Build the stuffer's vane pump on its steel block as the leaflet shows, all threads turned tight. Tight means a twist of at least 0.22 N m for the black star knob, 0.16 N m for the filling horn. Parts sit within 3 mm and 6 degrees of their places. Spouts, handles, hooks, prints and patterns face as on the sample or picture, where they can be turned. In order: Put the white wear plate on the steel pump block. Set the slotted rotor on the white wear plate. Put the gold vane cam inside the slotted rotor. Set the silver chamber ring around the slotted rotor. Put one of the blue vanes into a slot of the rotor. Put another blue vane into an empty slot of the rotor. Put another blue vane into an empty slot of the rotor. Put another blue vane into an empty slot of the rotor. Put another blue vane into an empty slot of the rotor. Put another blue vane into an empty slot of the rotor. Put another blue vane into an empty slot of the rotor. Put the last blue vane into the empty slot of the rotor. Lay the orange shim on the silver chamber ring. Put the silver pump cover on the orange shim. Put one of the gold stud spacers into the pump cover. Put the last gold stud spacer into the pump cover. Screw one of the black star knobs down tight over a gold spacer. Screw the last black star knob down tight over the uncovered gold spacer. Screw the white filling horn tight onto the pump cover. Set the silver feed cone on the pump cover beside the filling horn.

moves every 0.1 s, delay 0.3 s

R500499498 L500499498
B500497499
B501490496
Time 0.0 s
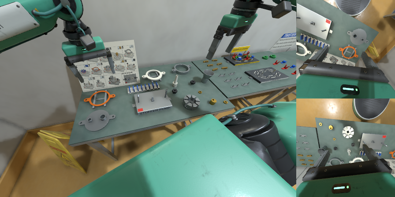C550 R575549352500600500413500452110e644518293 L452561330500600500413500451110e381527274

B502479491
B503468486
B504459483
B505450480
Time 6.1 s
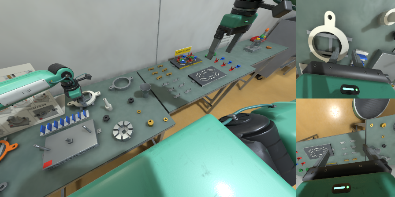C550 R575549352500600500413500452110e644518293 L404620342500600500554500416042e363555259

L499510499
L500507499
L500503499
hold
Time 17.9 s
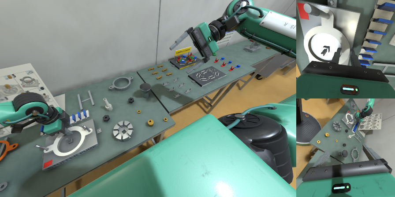C550 R531552344422557475437430535110e646540303 L403622299501600500452500588032e349547225

R458473513436515515500
R460479517432512513500e483525531
R461488521429510510500
R461500522427508506500e478519532
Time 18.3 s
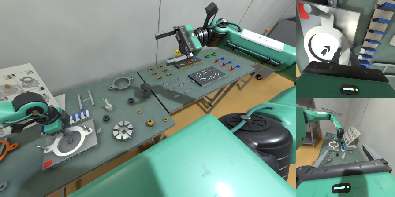C550 R512540345404511475472466590110e643551313 L403622299501600500452500588032e349547225

R460512522426506502500e476510532
R460522519425506499500e474503532
R463530515426506497500e472503530
R469536511430508494500e474501527
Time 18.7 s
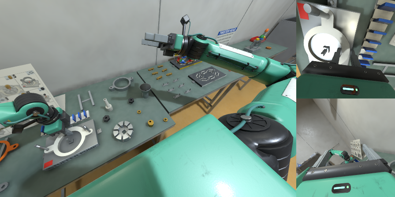C550 R496536354402481496486556582110e635561325 L403623298501600500452500588032e349548225

R474539506433510493500e474498525
R480540500437512491500e475494523
R487538496441514490500e477493520
R494538491445517489500e477492518
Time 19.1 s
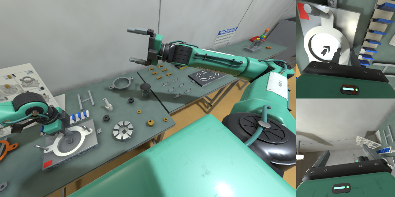C550 R481546361402494520492599492110e625562336 L403622298501600500452500588032e349547225

R500536486449519488500e479490516
R505535482453520486500e480490515 Le500501501
R510532478457521485500e480489514
R515529475461522483500e480488513 Le501499502
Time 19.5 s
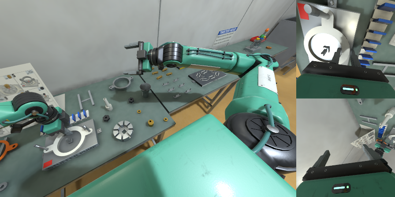C550 R475563360409530529493559420110e616559344 L403622298501600500452500588032e349547225

R519525473465522482500e481487511
R522522472470522481500
R525517472474521480500
R527513473479520480500
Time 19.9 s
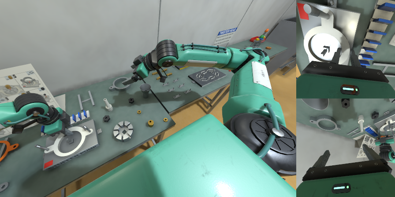C550 R478577352427565524473504404110e609556350 L404623298501600500452500588032e349547225

R528509475483519480500
R527506477486518481500
R526503480489516482500
R525500483492514484500
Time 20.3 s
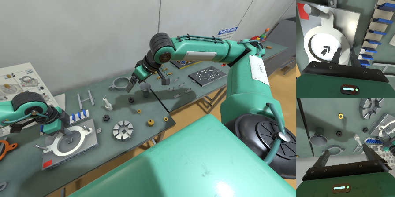C550 R488584340454588512443481420110e602550353 L404622298501600500452500588032e349546225

R523498485494512485500
R520498488496510487500
R516497490497508489500
R513497492498507492500
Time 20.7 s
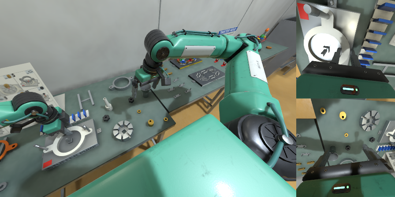C550 R499586332480598504422487439110e597546355 L404622298501600500452500588032e349546225

R510497494499505494500
R506498496500502496500
hold
hold
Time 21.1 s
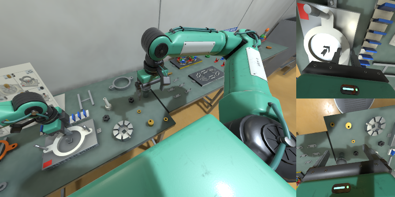C550 R506585328496600500414497450110e595543356 L404622298501600500452500588032e349546225

hold
hold
hold
hold
R501499498
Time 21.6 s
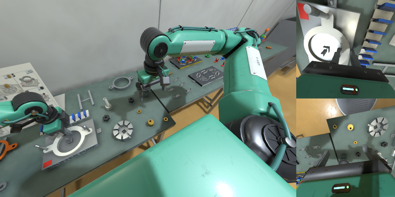C550 R507585327500600500413500451110e594542356 L404622298501600500452500588032e349546225

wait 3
R495504496500499500500 L500492499
R489509492500498500500 L499482499
R484514487500496500500 L492468499
R481516485500495500500 L484459499
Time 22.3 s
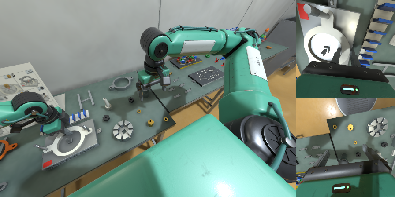C550 R507585327500600500413500451110e594542356 L404622298501600500452500588032e349546225

R480518484500494500500 L471459498
R479518483500494500500 L461464498
R479518484500494500500 L455469498
R479518484500494501500 L454470498500500501500e499492480
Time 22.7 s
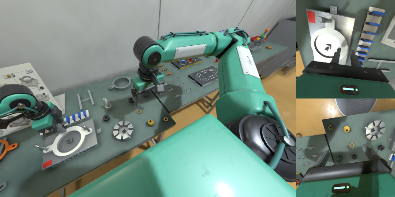C550 R501590322500600500415500447110e585543359 L400610298501600500452500588032e349543221

R480518484500494501500 L454471498
R481518484500494500500 L458474498
R480518484500494500500 L470488499
R479518484500494501500 L484501499
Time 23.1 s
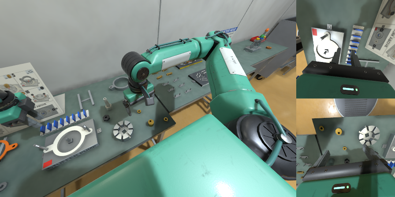C550 R492598316500600500420500440110e572546363 L383597297501600500452500588032e348540211

R480518484500494501500 L495506499
R481518485500495500500
R480518484500495500500 L501499500
R481518484500494500500e469510498
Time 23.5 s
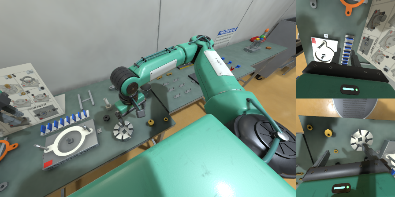C550 R484606309500600500426500433110e557551364 L370592297501600500453500588032e348540206

R483515487500495501500e475507498
R488511490500496501500
R494506494
hold
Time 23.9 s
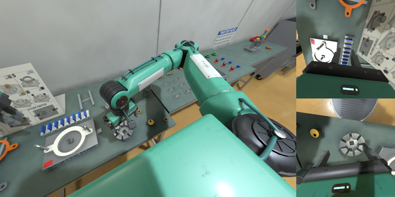C550 R475614302501600500431500427110e544556364 L369593297500600501452500588032e348540206

hold
hold
hold
hold
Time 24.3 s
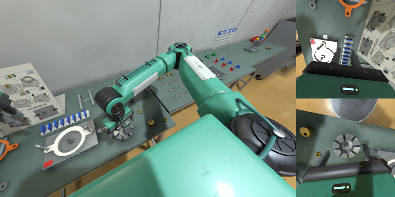C550 R471617300500600500434500425110e539557363 L369593297500600501452500588032e348540206

L502499500
R502500500 L503498500
hold
L502499500
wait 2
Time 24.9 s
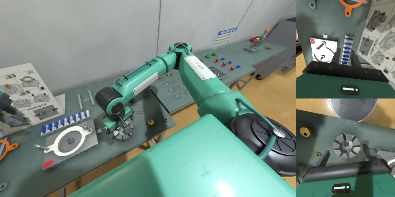C550 R471618300500600500434500425110e539557363 L370592297500600501452500588032e348540206

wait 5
R500504498
R499510497500501500500
R499515498
R500517499
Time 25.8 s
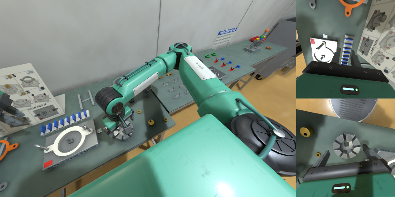C550 R471618300500600500434500425110e539557363 L370593297500600501452500588032e348540206

R501516499
R501514499
R501507500
hold
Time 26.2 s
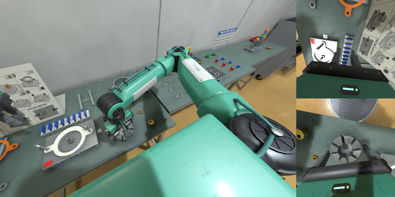C550 R471624299500600500433500426110e538561363 L370593297500600501452500588032e348540206

hold
R501500499500500501460
R501500499500500501460
R502499500500500500460
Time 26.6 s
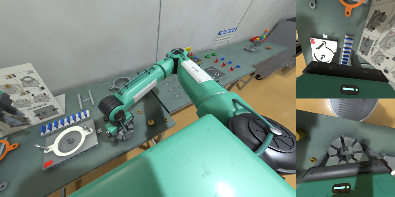C550 R471627299500600500433500426110e538563363 L370593297500600501452500588032e348540206

R501499500500500500490
R501499500500500500490
R501499500500500500490
hold
hold
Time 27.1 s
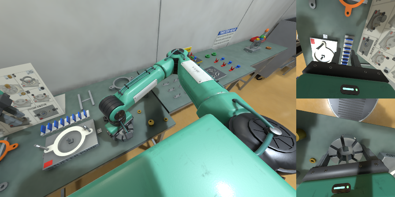C550 R471627299499600499433499426098e538564363 L370593297500600501452500588032e348540206

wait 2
R501491500
R501480500500501500500
R501463499501502500500
R499449498501502501500
R492439496501503501500e493464499
R483441494500504500500e482466495
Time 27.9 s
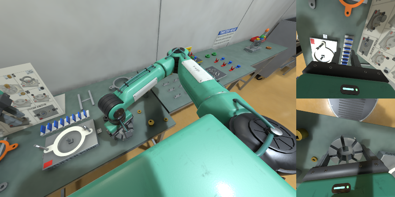C550 R471623299500600499432499426098e538562362 L370593297500600500452500588032e348540206

R468454492500506500500e469472491
R456469490500506501500e461480488
R450480488501506501500e454488484
R449483487501506501500e453490481
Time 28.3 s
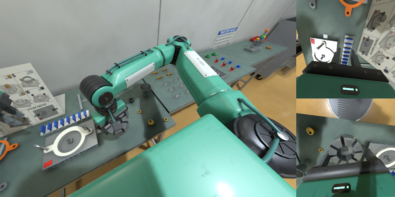C550 R466602298500600499429500430097e534550362 L370592297500600501452500588032e348540206

R449484486500506501500e455491479 L502498499
R449484487500506501500e457491477
R449484488500506501500e460491476
R448485488501507501500e459494473
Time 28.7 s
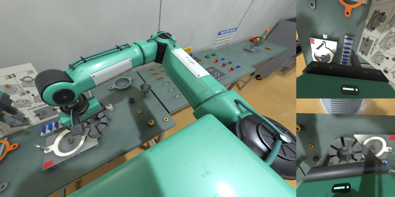C550 R446596293500600500423500437097e517544355 L370593297500600500452500588032e349540206

R449491488501507501500e461497472
R453501488500507501500e465501473
R466518492500507502500e475510481
R482532496500506501500e485519490
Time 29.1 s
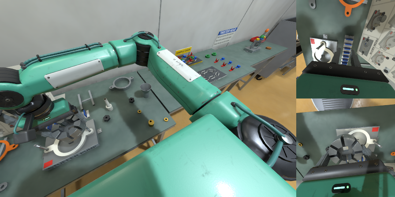C550 R424592288501600500417500444097e500541345 L370592297500600500452500588032e349540206

R495531499500504501500e494518497
R500520500e496512498
R502506500e498505499
Re500501500
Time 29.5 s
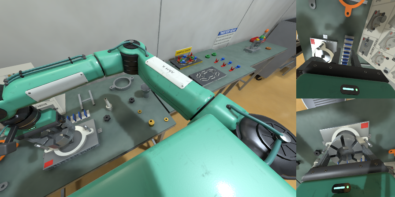C550 R412604285500600499412500452097e489546337 L370593297500600501452500588032e349540206

hold
hold
hold
hold
